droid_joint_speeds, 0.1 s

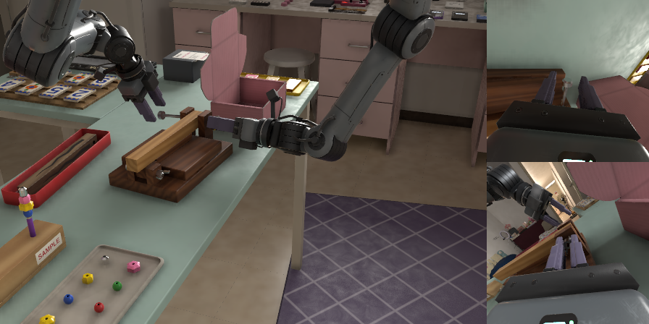R joints 26 14 -113 54 62 13 -96, 401 41 85, 66 75 0, 69 -60 -39, 15. L joints 17 26 -25 80 -59 -39 -47, 503 174 94, 25 -36 -90, 72 -56 42, 44. Torso joints 726. Base. Camera -801 286 624, 86 -22 -47, -26 -97 -1

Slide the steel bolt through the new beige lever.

[0.00, 0.00, 0.00, 0.00, 0.00, 0.00, 0.00, 1.00, 0.07, -0.11, -0.12, -0.30, 0.23, 0.08, -0.22, 0.95, 0.000, 0.000, 0.000, 0.00]
